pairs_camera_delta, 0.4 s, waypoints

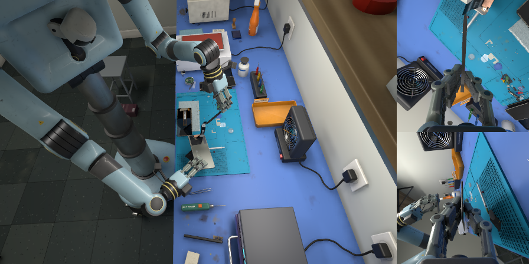R 12 112 821, 66 -50 57, -16 64 75, 3. L 100 -94 862, 32 70 64, -60 -37 71, 6. Camera 853, -6 -53 -85

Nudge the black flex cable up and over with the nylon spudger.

R: position x=+0 y=+0 z=+0 grip=-3 | L: position x=-19 y=-30 z=+58 rotation rx=+0.1 ry=-0.2 rz=+0.2 grip=-6
